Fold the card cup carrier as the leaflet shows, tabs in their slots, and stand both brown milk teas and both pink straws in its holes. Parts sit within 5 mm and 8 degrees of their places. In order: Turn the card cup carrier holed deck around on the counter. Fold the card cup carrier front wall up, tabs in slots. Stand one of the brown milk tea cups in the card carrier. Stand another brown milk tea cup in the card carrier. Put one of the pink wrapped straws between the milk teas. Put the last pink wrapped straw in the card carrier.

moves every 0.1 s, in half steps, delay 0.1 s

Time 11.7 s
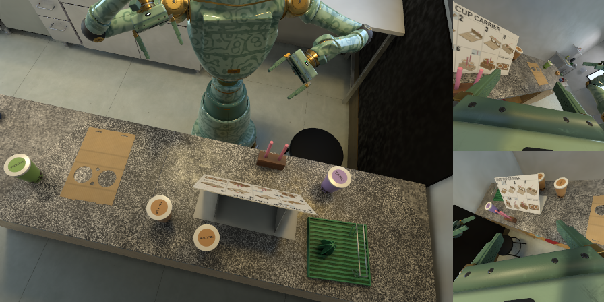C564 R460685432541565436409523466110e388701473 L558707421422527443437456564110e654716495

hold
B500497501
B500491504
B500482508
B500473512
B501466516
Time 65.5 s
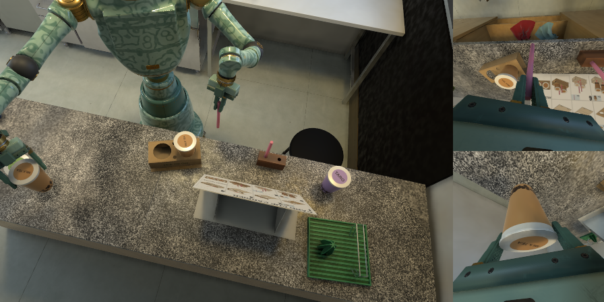C564 R349737338537584460574500567093e331709431 L505742414483593468588500453012e541733484

hold
R530500516500496500500
R565504532500492500500
R587506541500492500500
R595506543500490500500
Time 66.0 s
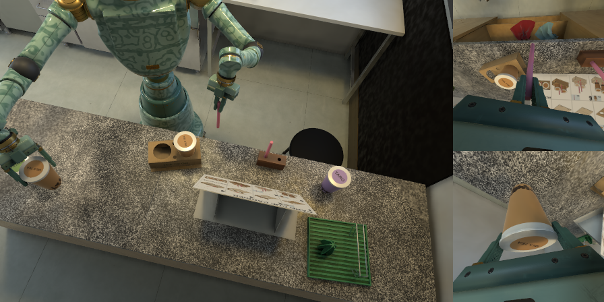C564 R361739343538584461572500570093e329715433 L505742414483593468588500453012e541733483

R597508544500490500500
R598508547501490498500
R598508547501490498500
R600506546498490499500
R600506546498490499500
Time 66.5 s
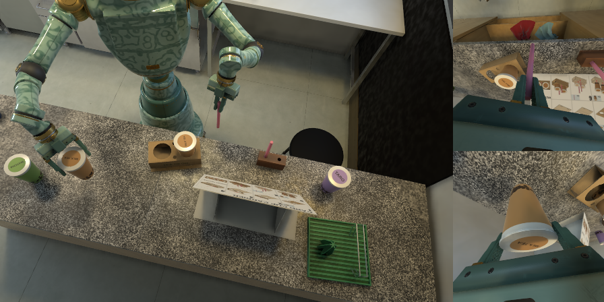C564 R388742355541584464565500576093e332722434 L505742414483593468588500453012e541733483

R598506547500490500500
R595504548501490498500
R595504548501490498500
R595504548500488500500
R595502548500488500500
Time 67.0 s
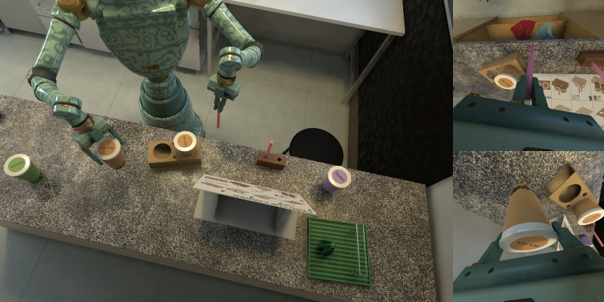C564 R415745368545584469557500582093e342725431 L505742414483593468588500453012e541733483

R594502550500488500500
R594502550500488500500
R594506550500488500500
R591510548500488500500
R579518544500484500500
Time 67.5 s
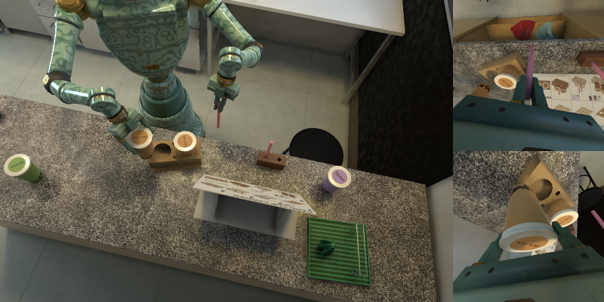C564 R441748381547584474548500588093e357727429 L505742414483593468588500453012e541733483

R562524535499484497500
R533518519499490497500
R510506508500496500500
hold
hold
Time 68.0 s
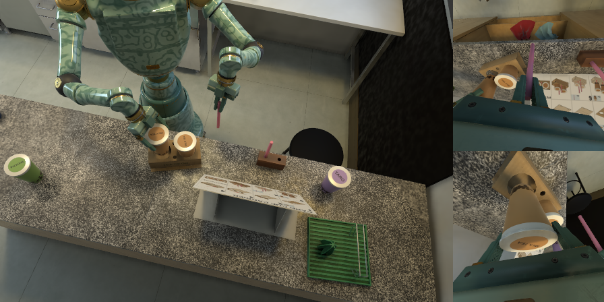C564 R450752386550584478540500591093e362730429 L505742414483593468588500453012e541733483

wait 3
R497496501
hold
R497496501
hold
hold
R498508506e502514507
R495520507e498522510
R498534506e497522512
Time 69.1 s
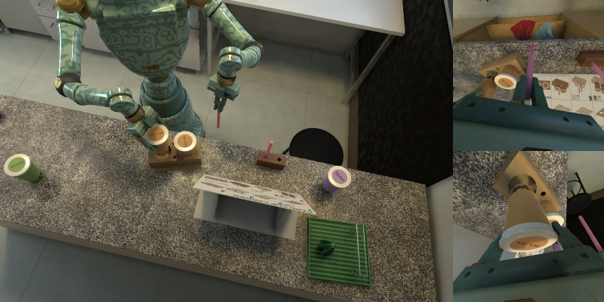C564 R450754386550584478540500591093e362732431 L505742414483593468588500453012e541733483

R499542504502500501500
R499548502
R499548502
R499542502501500503500
R499534502
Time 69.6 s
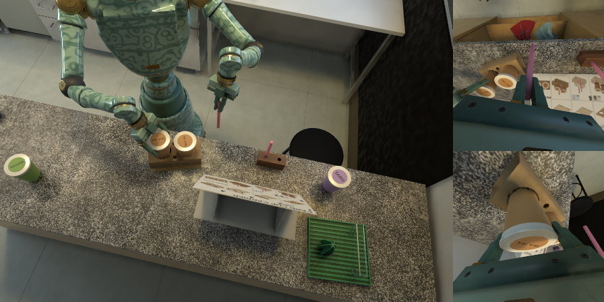C564 R450767386549584479540499591093e363738434 L505742414483593468588500453012e541733484

R498522499
R500516500500500500510
R499506502500500500508
hold
hold
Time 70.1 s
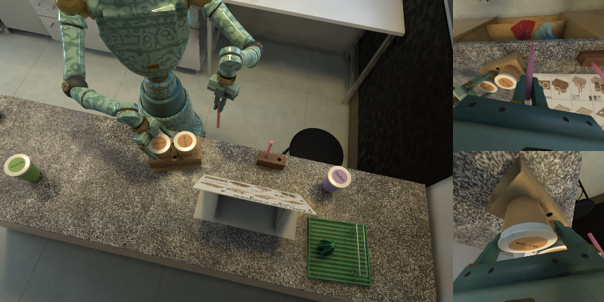C564 R450772386549585479540499592103e363740435 L505742415483593468588500453012e541733484

hold
hold
hold
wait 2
R493480502 L472480495500498500500
R485458505 L442462490500494500500
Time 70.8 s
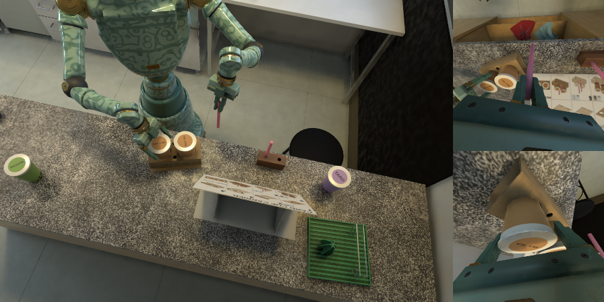C564 R450772386549585479540499592101e362739435 L504741414483593468588500453012e541732482

R476438508501500498500 L422452485500494500500
R468428511 L412450483e469456436
R447436516503500499500 L406452487499498502500e461456435
R426458518503498499460 L405456491499496502500e457456440
R412484515 L405460484e448458441
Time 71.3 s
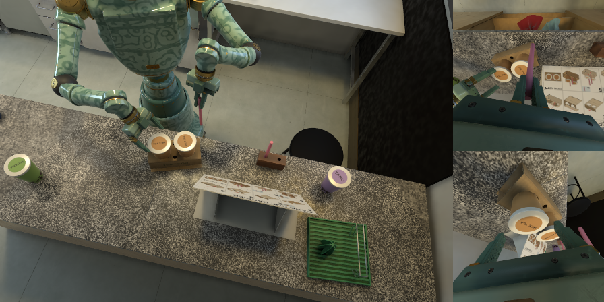C564 R440756389550584480540498591101e350733433 L481729410485593468590500457012e532719465

R405504512 L407466474500498500500e437462441
R404516510 L422476459500496500500e432474448
R403518507 L442484451e436488460
R403514507 L467492468
R405510508499500502500 L489496489497500501500
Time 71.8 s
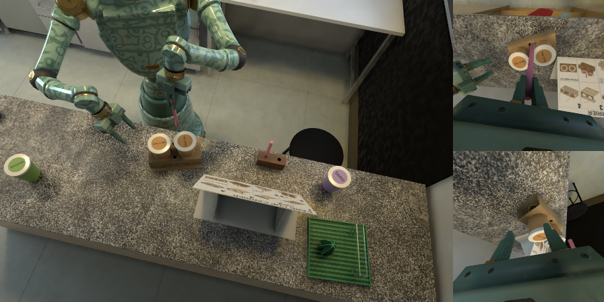C564 R413758392550584480540498592061e327734443 L460722401486594468591500459012e516712453

R406510509
R408512505
R419512503
R437508503499502502500
R464504503
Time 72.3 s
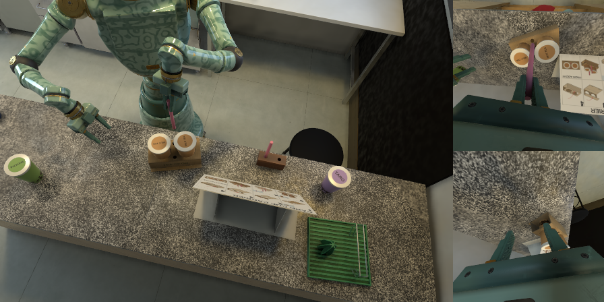C564 R389761393550584480540499592061e311729454 L460722400485593467591500460012e516712453

L502498501
hold
L500500500
hold
hold
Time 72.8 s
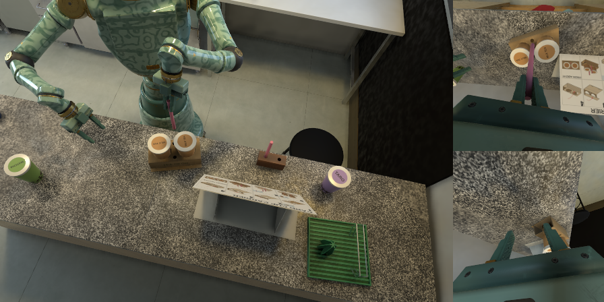C564 R386761393549585479541499591061e310729455 L460722400485593467591500460012e516712453

hold
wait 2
L492516488
L487532473
L489546474
L491556484
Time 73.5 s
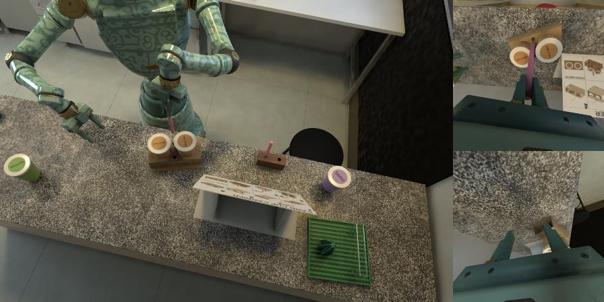C564 R386761393549585479541499591061e310729455 L458728396485594468591500459012e512717452

L496556494e482554512
L500552500e485552516
L502544501
L500536500
L499522502
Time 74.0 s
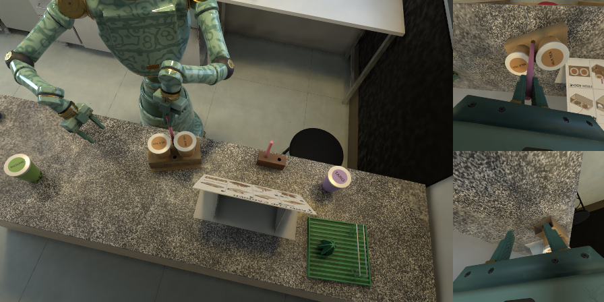C564 R386761393549585479541499591061e310729455 L457742395485593467591500460012e509729456

L499508502
hold
hold
hold
L502504501
L502508501
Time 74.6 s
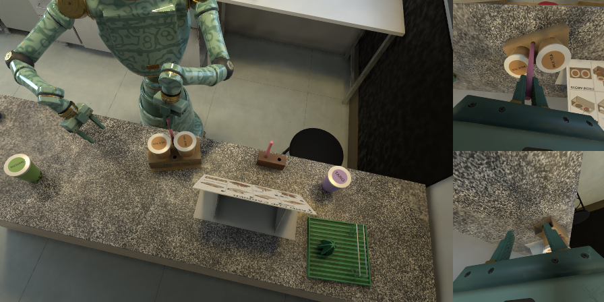C564 R386761393549585479541499591061e310729455 L457744395485593467591500460012e509731456

L500510500
L500510500
L499512502
L499510502
L502506501
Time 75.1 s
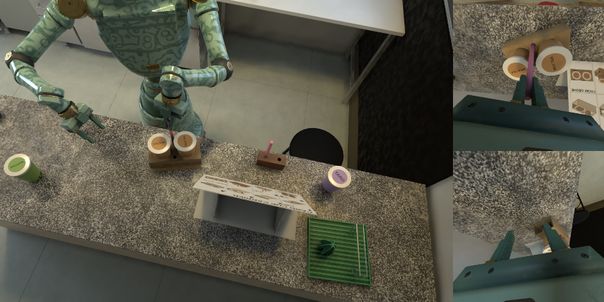C564 R386761393549585479541499591061e310729455 L457747395485593467591500460012e508733458

hold
hold
L499498502
L499502502
L499516502
L500532500e490526513
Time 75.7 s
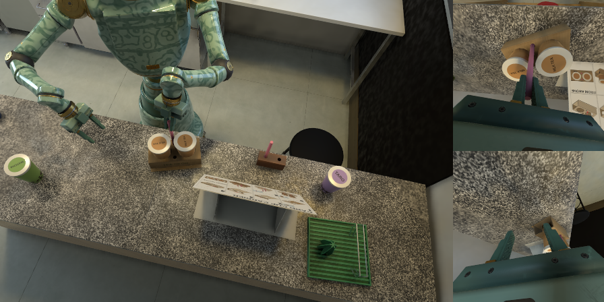C564 R386761393549585479541499591061e310729455 L457749395485593467591500460012e508734458

L500540500e490532515
L499538502e494528515
L502532501e495522513
L502526501498500499500
L499520502
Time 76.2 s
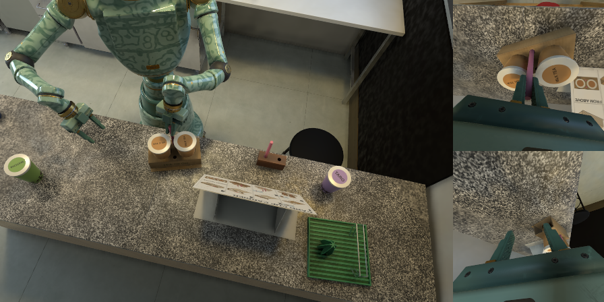C564 R386761393549585479541499591061e310729455 L457758395485593467591500460012e506741462

L499514502500500500513
hold
hold
hold
hold
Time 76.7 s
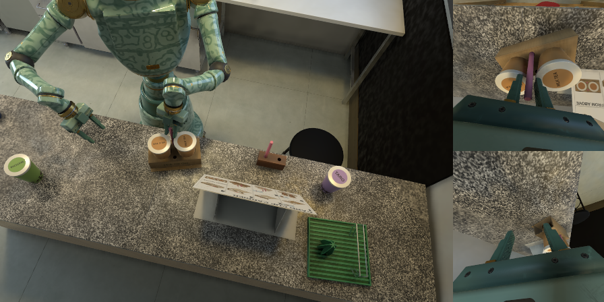C564 R386761393549585479541499591061e310729455 L457760395485593467591500460025e506742463

hold
hold
hold
hold
L502478505
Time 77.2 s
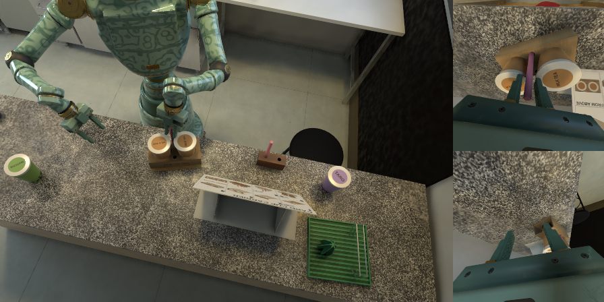C564 R386761393549585479541499591061e310729455 L457760395485593467591500460025e506742463

L505454510
L508432514500498500500
L516424515500494500500
L546436507503488499500
L579456501503482499505e552466505
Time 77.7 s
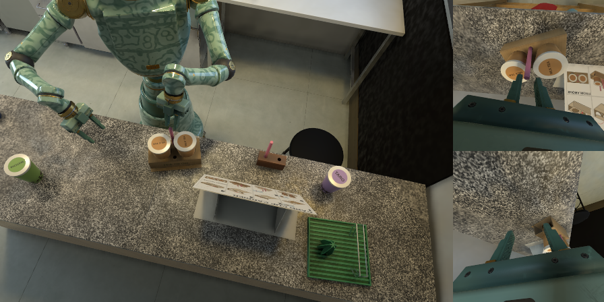C564 R386761393549585479541499591061e310729455 L463744398487593466593500464025e514731459

L598480496501480498500e550486520
L602496491501482498500e548496525
L602502491501484498500e543498528
L602500491501484498500e541498527
L604494493499482497500e539494526
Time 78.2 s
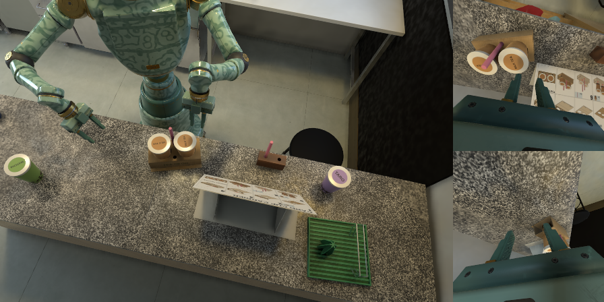C564 R386761393549585479541499591061e310729455 L490742395494594466598499480030e526729465

L604492498501482498500e537492525
L604488498500482500500e534488522
L602488497500480500500e531486521
L602488497502480501500e526486517
L602492497502482501500e520490514
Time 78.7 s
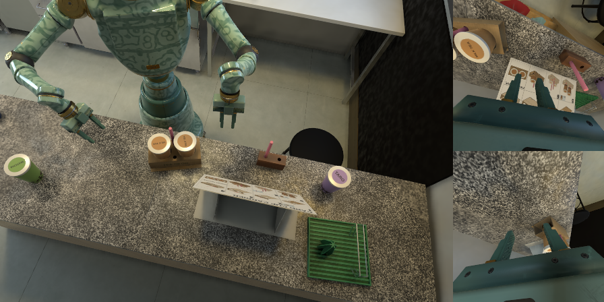C564 R386761393549585479541499591061e310729455 L519739394500594466600499498030e535726472

L600502492500484500500e513494510
L602508486498482499500e507496505
L599516483498482499500
L594524479496484499500
L584528477496486499500
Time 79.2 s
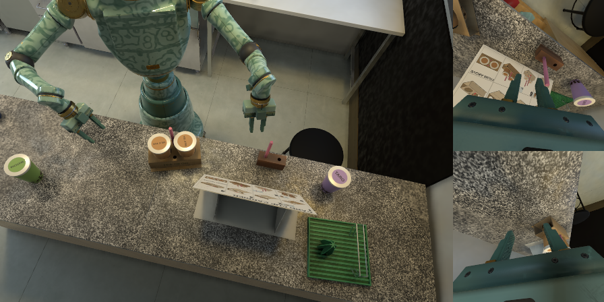C564 R386761393549585479541499591061e310729455 L547742390504594466599500514030e537724472

L570524480497488497500
L541514488
L515506495
hold
L500498500498498499500
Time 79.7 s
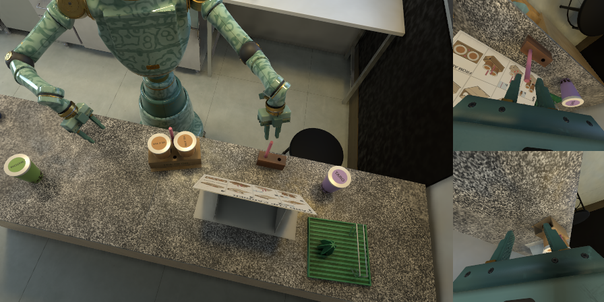C564 R386761393549585479541499591061e310729455 L557746387507593465598500519030e537722471

hold
hold
L498514493
L497528486
L498534482
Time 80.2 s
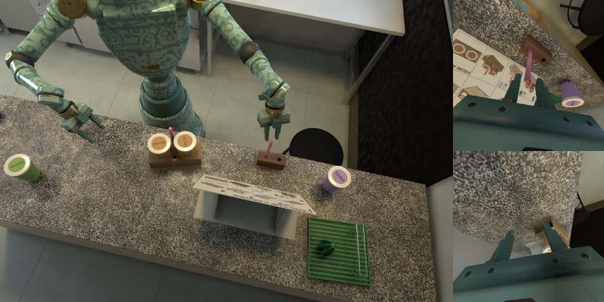C564 R386761393549585479541499591061e310729455 L557749385508593465598500520030e536723470

L500534483
L503532486
L502528490
L501524492
L502518494
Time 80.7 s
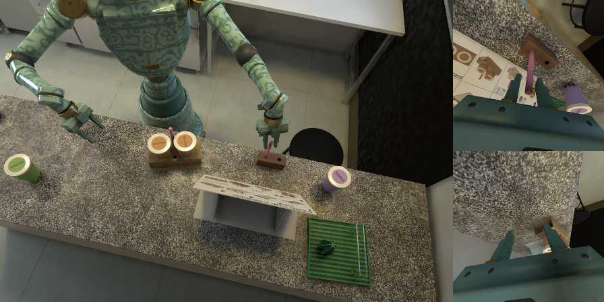C564 R387761393549585479541499591061e310729455 L557758381507593465598500520030e533724468

L501508498
hold
hold
L500498500500500500478
hold
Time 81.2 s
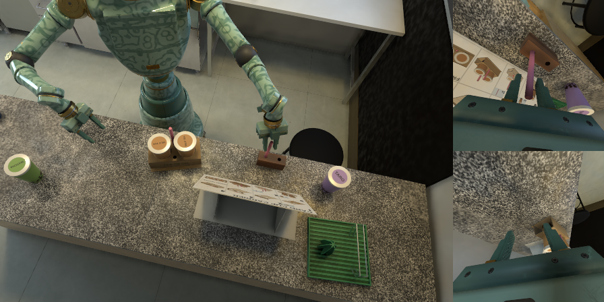C564 R386761393549585479541499591061e310729455 L557759381507593465598500520019e533724468

hold
hold
L499496502
L499482502
L499464502
L499446502
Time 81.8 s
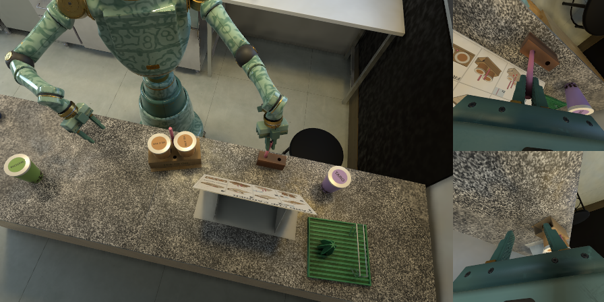C564 R387761393549585479541499591061e310729455 L557757381507593465598500520012e533722467

L500436500
L502438501
L499448502
L499470502
L500488500
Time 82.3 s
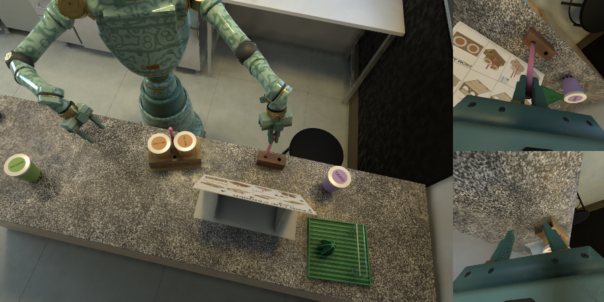C564 R386761393549585479541499591061e310729455 L557741381508593465598500520012e534716465

hold
hold
L468482505500506500500
L437466508500512500500
L417460508500512500500
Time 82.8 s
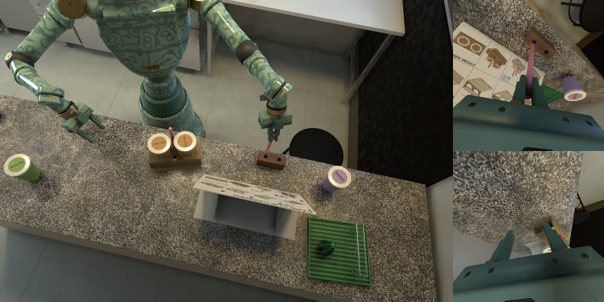C564 R387761393549585479541499591061e310729455 L553739381507593464598499517012e533717465

L405458506502512501500
L399460506502512501500
L398464503501512503500
L396468502501512503500
L396468502502510501500
